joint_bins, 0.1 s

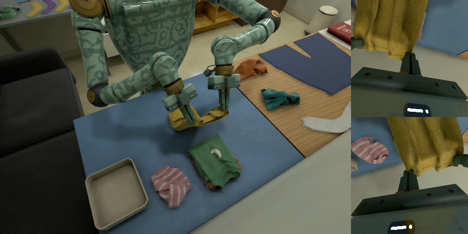R joints 43 19 -46 119 56 -114 89, 506 -61 230, 64 21 -74, -14 98 15, 3. L joints 76 37 -84 119 62 -88 106, 510 81 228, 64 -21 -74, 15 98 -15, 3. Torso joints 382. Base. Camera 774 -272 746, -49 27 -83, 45 89 2

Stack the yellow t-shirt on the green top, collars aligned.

129 128 128 127 129 128 128 0 128 128 128 127 128 128 128 6 128 128 128 128
